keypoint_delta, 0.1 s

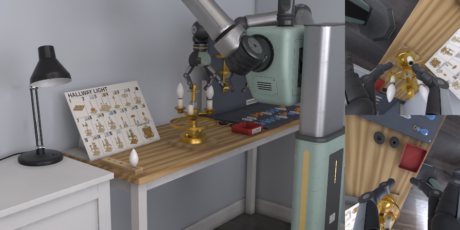R 318 416 2364, 1 100 0, 95 0 -32, 33, tips 0 -26 145, 23 103 129, 0 24 146, -23 100 132. L 108 345 2030, -3 100 0, -98 -3 18, 43, tips 0 31 145, 23 -102 129, 0 -30 146, -23 -102 130. Base. Camera 630, 0 23 97, 100 0 0

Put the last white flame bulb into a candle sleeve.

R500500500496500502505500499t500500500i500500500m500500500r500503497 L458526455497501499507501501t500500500i500500500m500500499r500499500 B500500500
